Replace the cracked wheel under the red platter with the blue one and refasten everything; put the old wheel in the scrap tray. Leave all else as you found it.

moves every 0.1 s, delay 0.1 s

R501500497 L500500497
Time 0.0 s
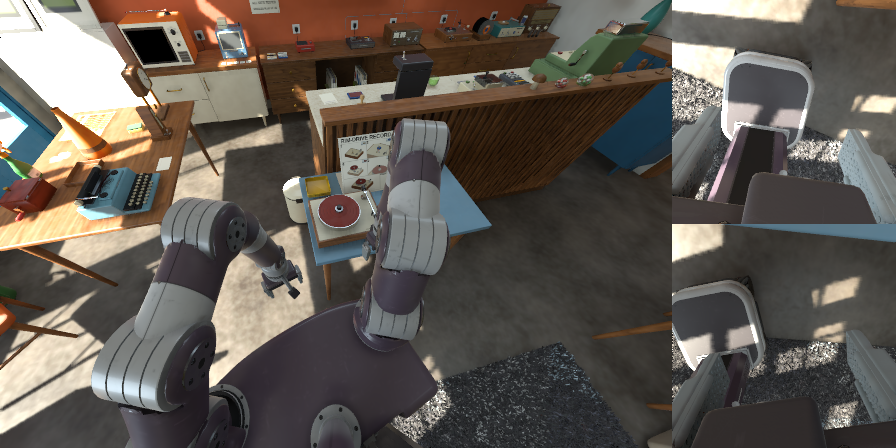C555 R541687349501600501588498548094e540561326 L459694317501600499588499548094e457569290

B500498501
B501493503
L501501499 B503485506
B505477510
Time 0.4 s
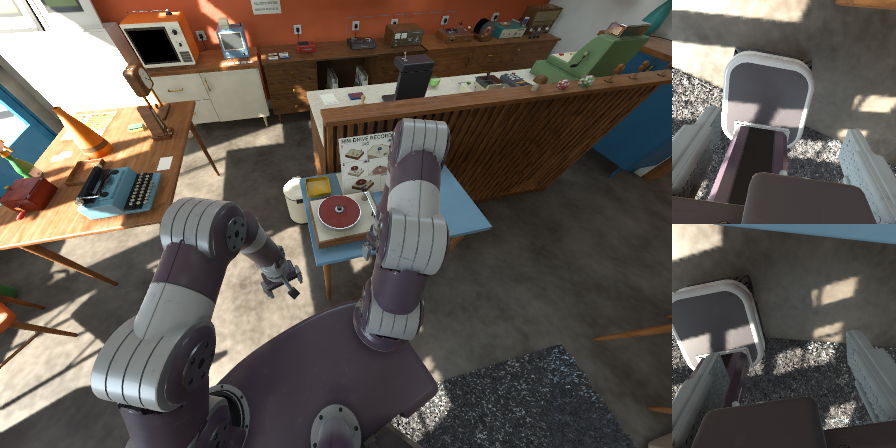C554 R542686349501600500588498548094e540561326 L459694318501600499587499548094e457569291

B506469514
R498501501 B508462518
B510456521
B512451524
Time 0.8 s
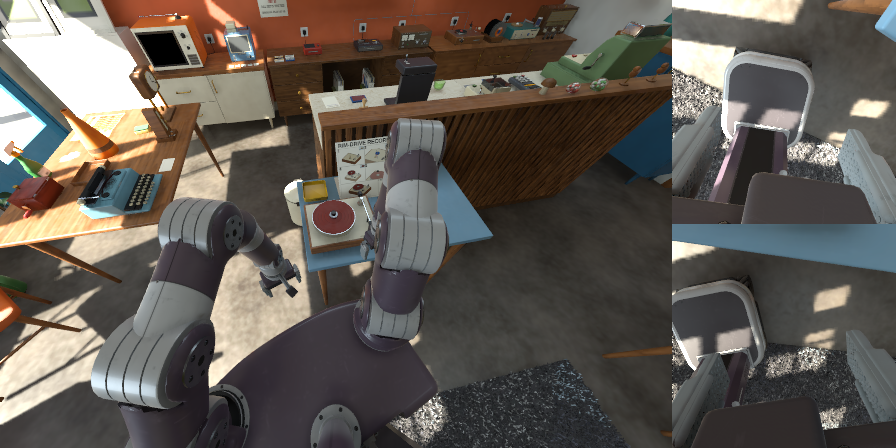C554 R537686351500600500588500548094e531561327 L454693319500600499587500548094e448570292

B513446526
B514442527
B515437529
B516434531
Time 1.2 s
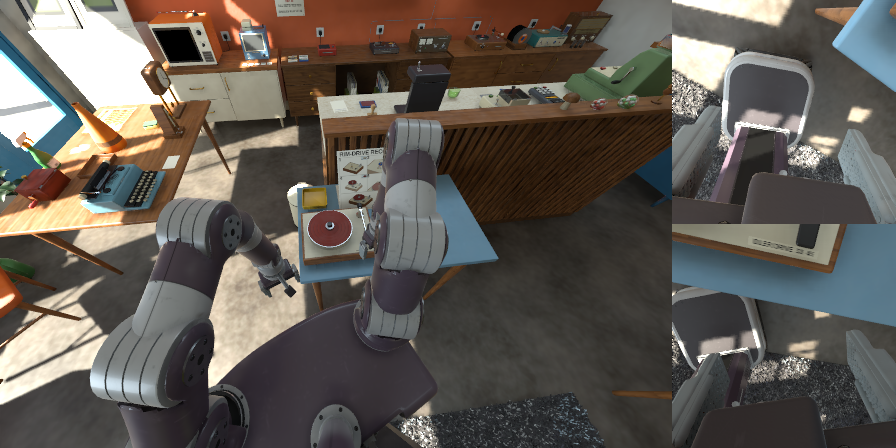C554 R537686351501600500588499548094e531561326 L455694319501600499587500549094e449570291

B516433532
B515433532
B515433532
B516433531
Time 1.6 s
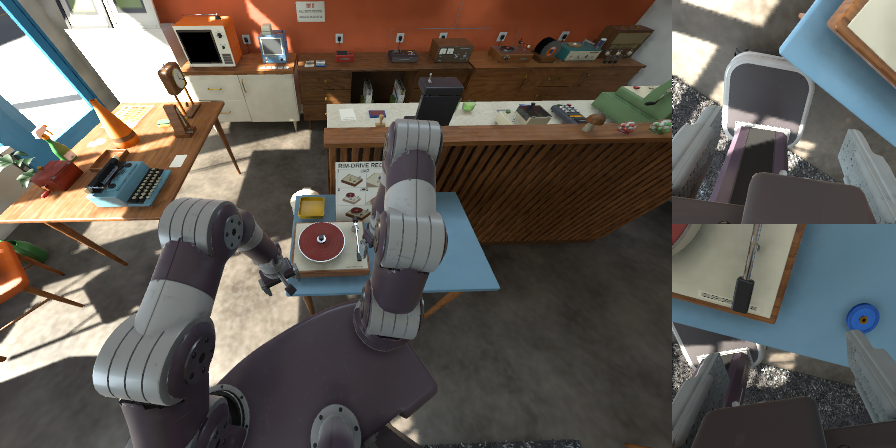C553 R538685355501600501588498548094e533561333 L456693324501600500587499549094e450570298

B516434530
B516437529
B515441528
B513446526
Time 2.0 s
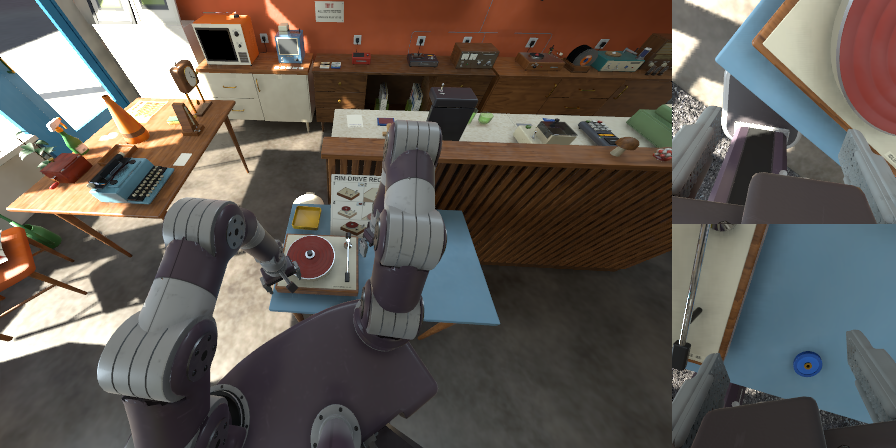C554 R537687355501600500588500548094e532562331 L455694323500600499587500548094e449571296

B511450524
B510457520
B508463517
B507470514
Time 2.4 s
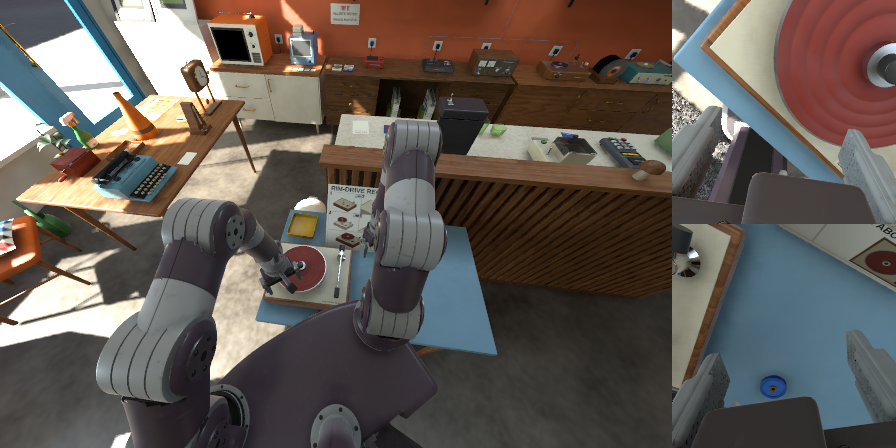C554 R538687355501600500588499548094e532562333 L455694324501600499587500549094e450571298

B505477511
B503484507
B502492504
hold
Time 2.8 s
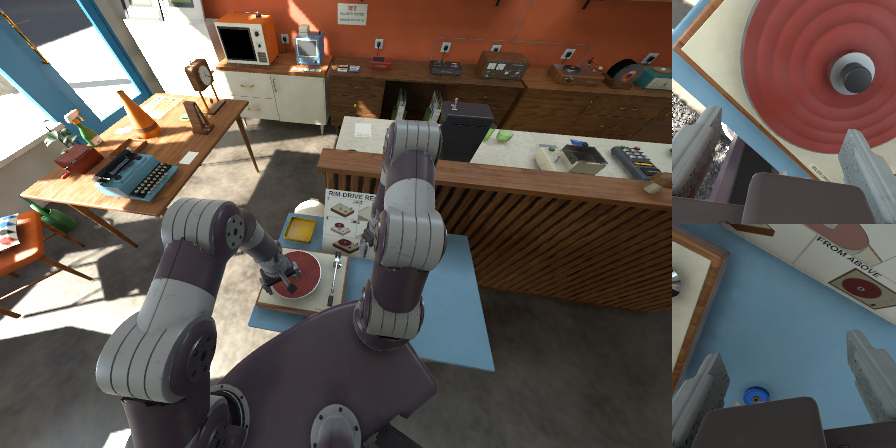C554 R538687355501600500588499548094e533562334 L455694323501600499587500549094e451571298

hold
hold
hold
hold
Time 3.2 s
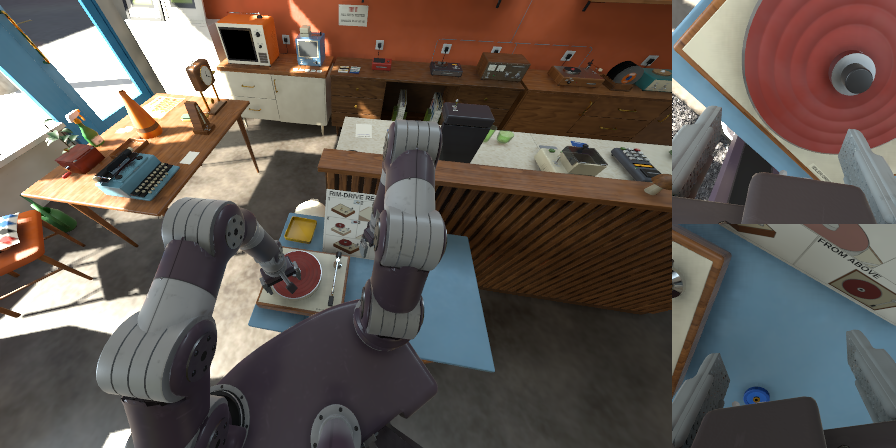C554 R538686356501600500588499548094e535562335 L456694324501600499587500549094e453571299

R494500498500500500460 L494499494
R484500495500500500460 L485499486
R469500491500499500465 L472500475
R457500488 L462500466
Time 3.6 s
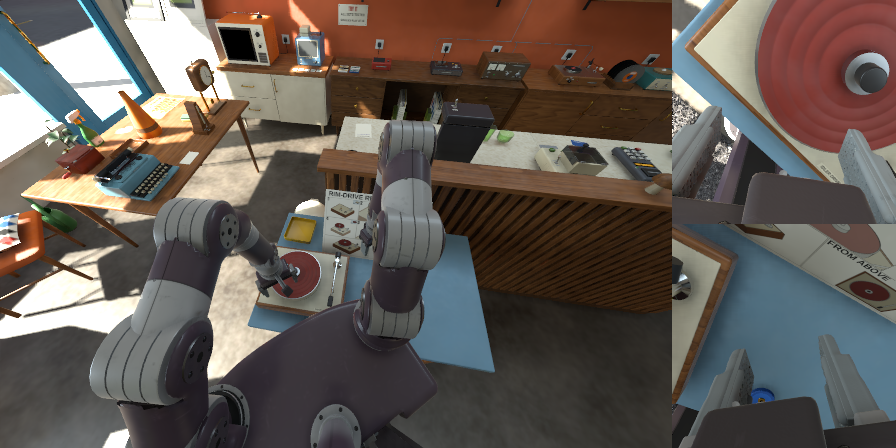C554 R533687355501600500588499548054e532562335 L451694320501600499587500548094e450570298

R448501487500498500500 L458499462501500501500
R444502486 L459499462
R443503485500498501500e476502498 L469500471e476498488
R443503486 L481500481
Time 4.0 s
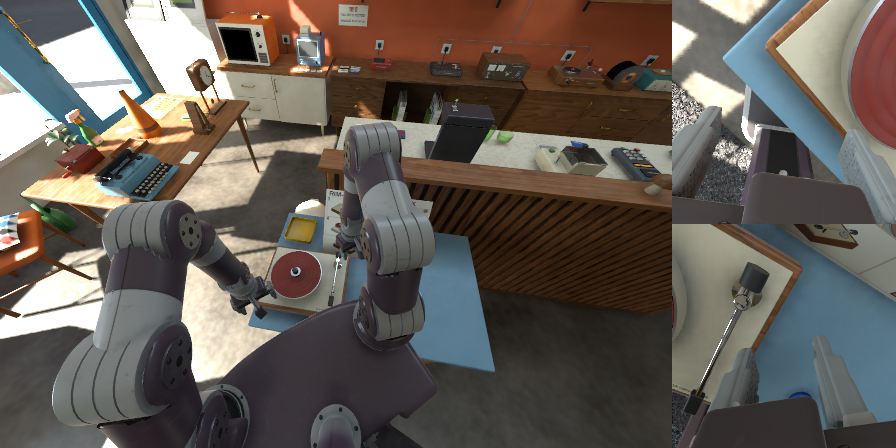C554 R512688351502600500587499550045e517563334 L435694306500600500587500549094e438567295

R443503486 L491499490
R442502486500498501500
R443503485
R443502486
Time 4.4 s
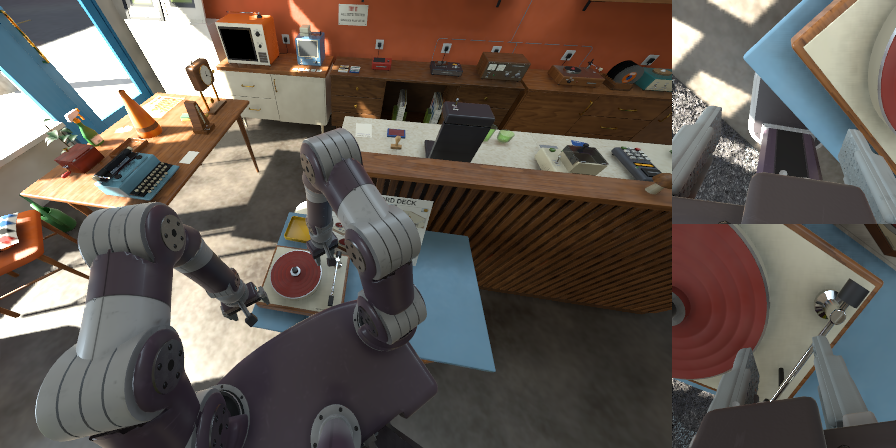C554 R488688345501600500586499552045e499564329 L432693303500600500588500548094e434566292

R446502487500499502500
R451502488500498502500
R464501491
R478500494499499501500
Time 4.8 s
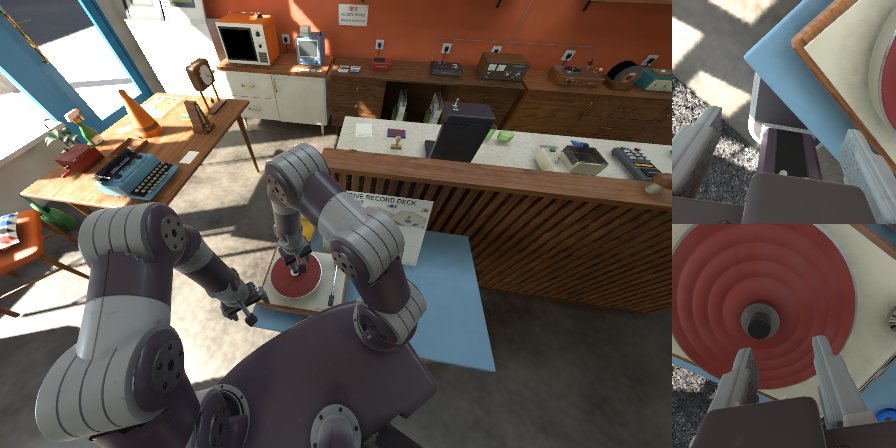C554 R467690341501600501585499553045e485567323 L432693303500600500587500549094e434566292

R490500497
hold
R500499499
hold
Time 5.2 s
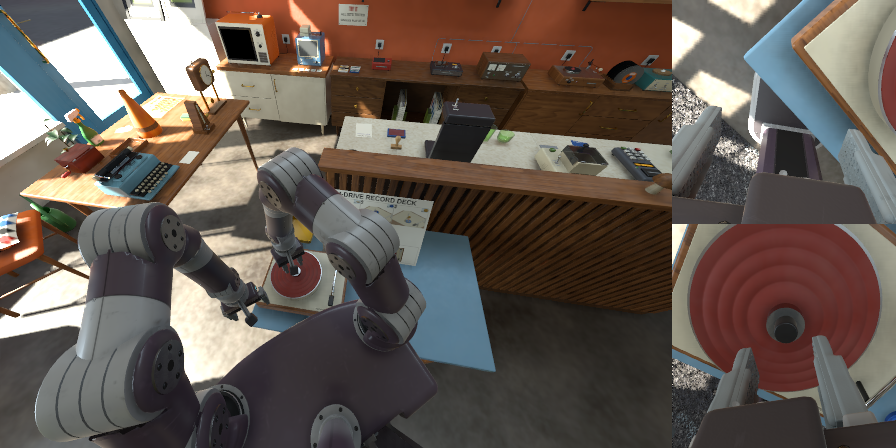C554 R462690340500600500584500554045e482568322 L432693303500600500587500549094e434566292

hold
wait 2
R501498499 L501499499
hold
hold
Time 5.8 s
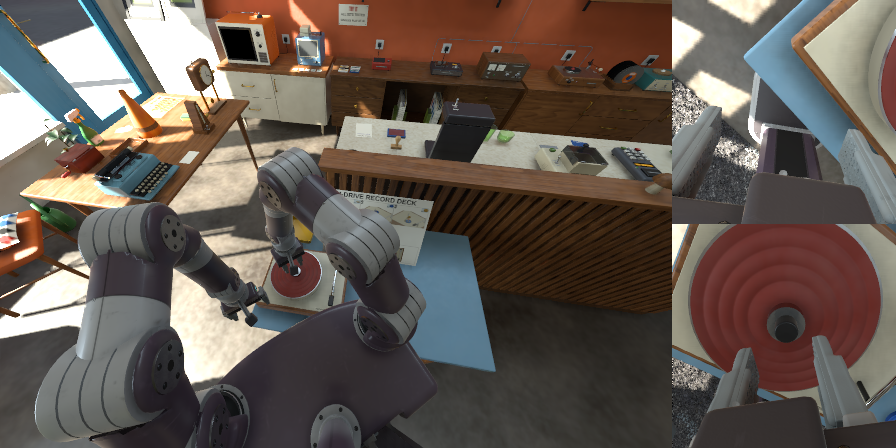C554 R463690340500600500584500554045e482568322 L432693303500600500587500548094e434566292

hold
R500506500
R500513502
R501519502 L500499499
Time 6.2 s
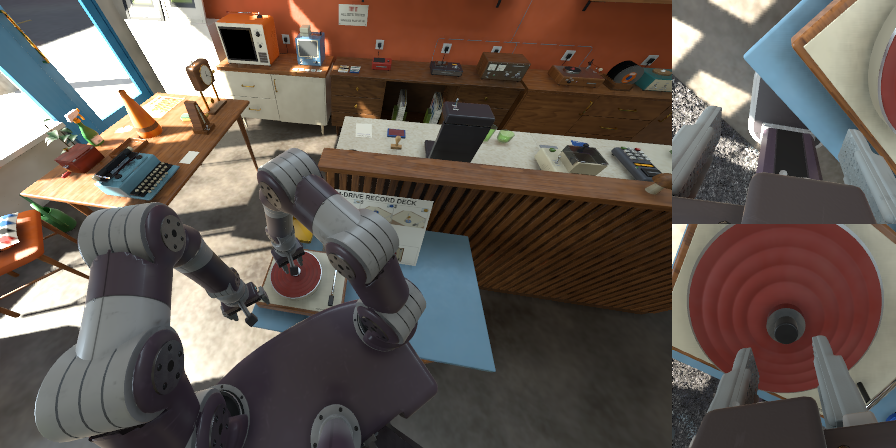C554 R462691340500600500584500554045e482569322 L432693303500600500587500548094e434566292

R501522501
R501519500
R501513500
R501507499
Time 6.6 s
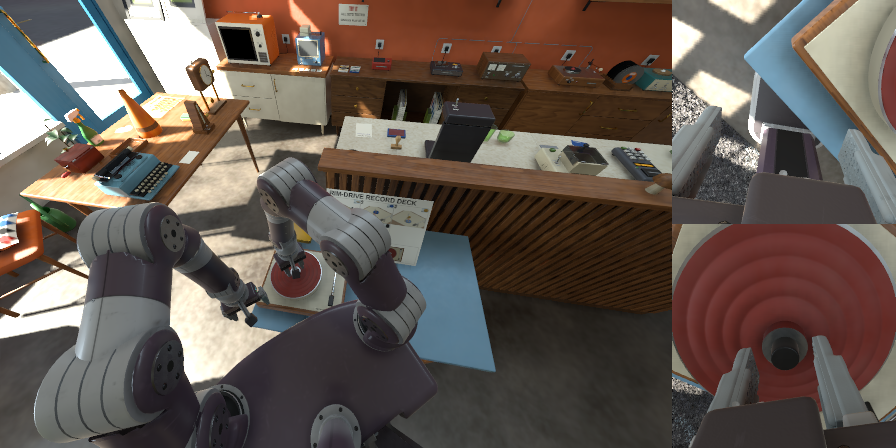C554 R463700341500600499584500554045e479576325 L432693303500600500587500548094e434566292

R500503499
R500501499
hold
hold
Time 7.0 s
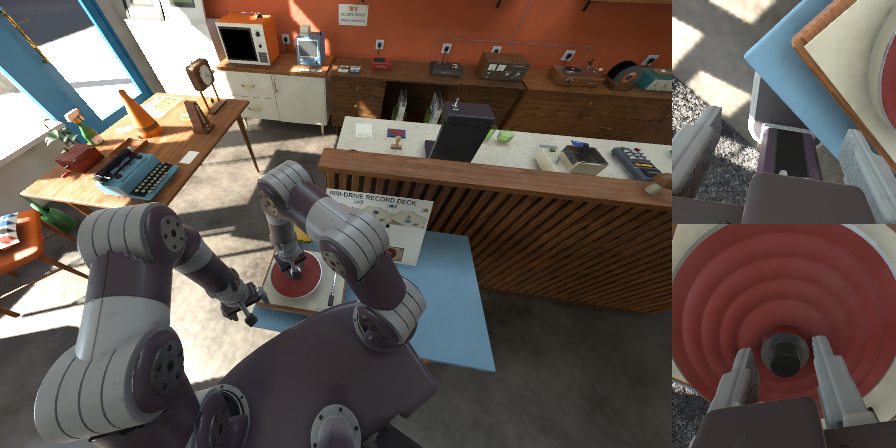C554 R463701341500600500584500554045e479578326 L432693303500600500587500548094e434566292

R500499500501500500460
R500499500501500500460
R501499499500500500470
hold
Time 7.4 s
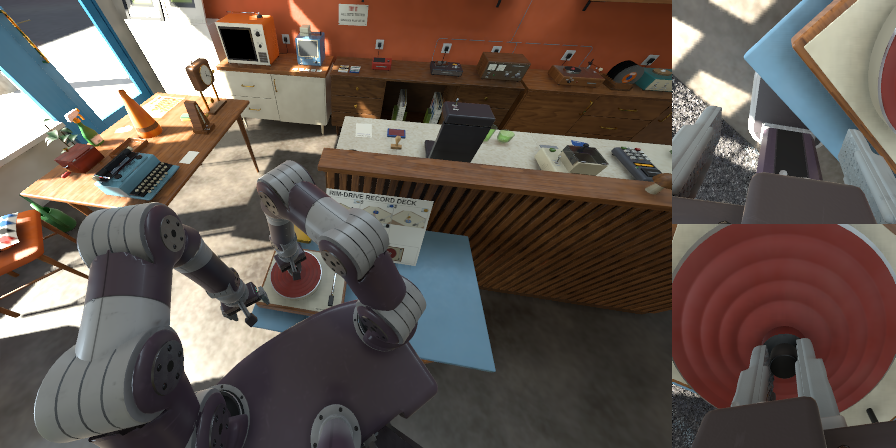C554 R462701341500600500584500554021e478578326 L432693303500600500587500548094e434566292

hold
hold
R500495499
R500492499
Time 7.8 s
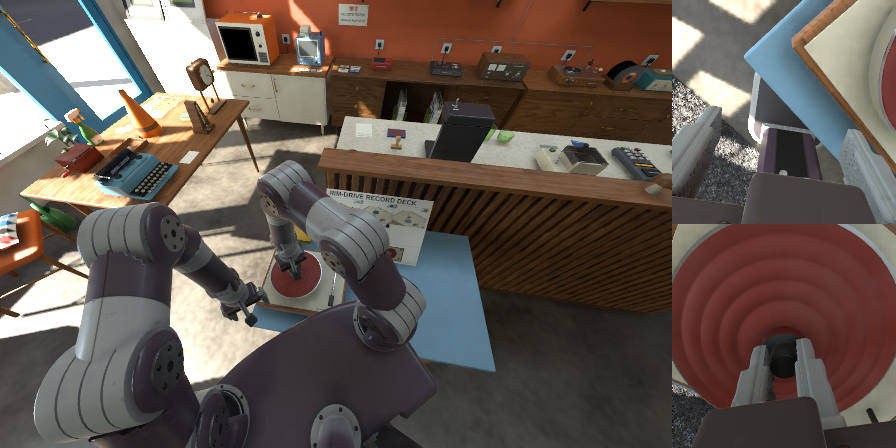C554 R463701341500600500584500554021e479578326 L432693303500600500587500548094e434566292

R500489499
R501488498
R503484496
R506483492
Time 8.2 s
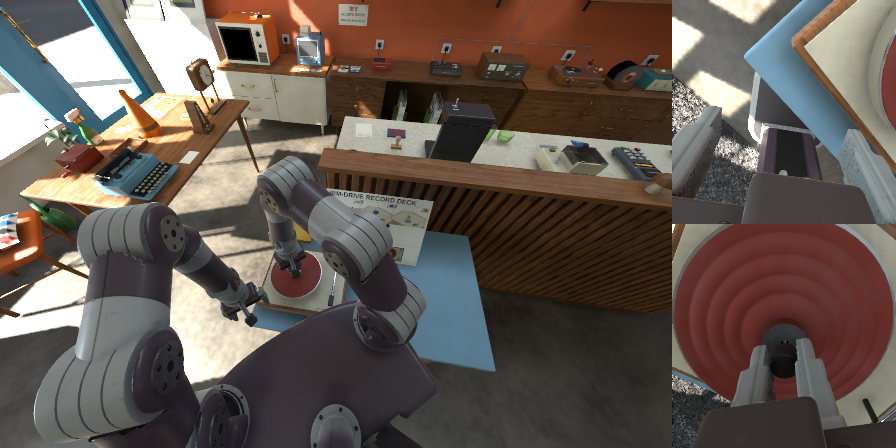C554 R463697341500600500584500554021e480574325 L432693303500600500587500548094e434566292

R514491481
R521502469
R527508460
R530510457
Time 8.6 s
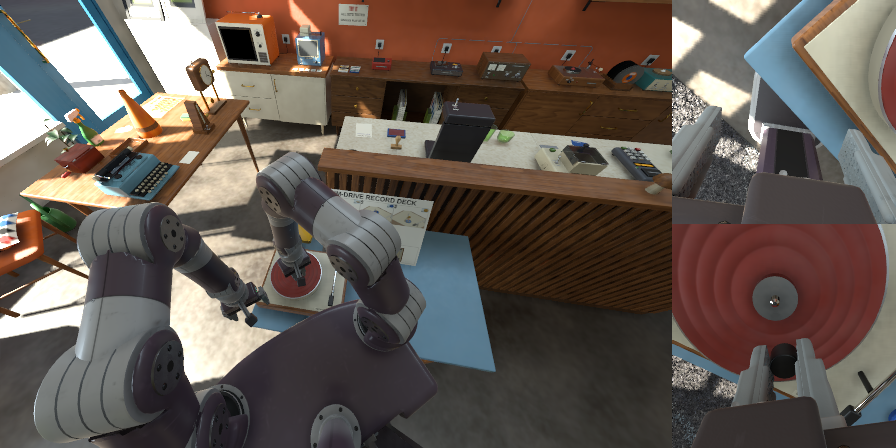C554 R469695331500600500584500554021e482570321 L432693303500600500587500548094e434566292

R529512458
R525517464
R517527476
R509534488
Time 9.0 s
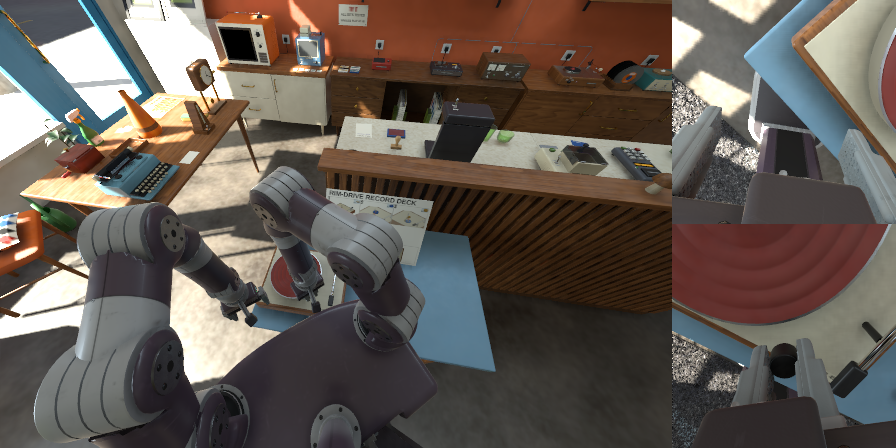C554 R480702315500600500584499554021e479573316 L432693303500600500587500548094e434566292

R503530496
R501520499
R501510499
R501504499
